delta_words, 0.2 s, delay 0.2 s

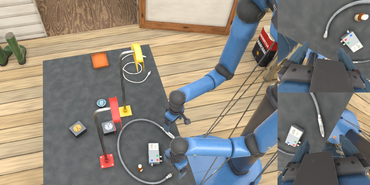R 166 1234 721, 1 100 0, 69 0 73, 94. L 153 1234 484, 0 100 0, -59 0 81, 94. Base. Camera 1363, -1 80 60, 100 1 0

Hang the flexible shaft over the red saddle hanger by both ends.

R left 23 down 53 away 13 cw 1 close 44 L left 10 down 53 near 1 close 40 B500500500
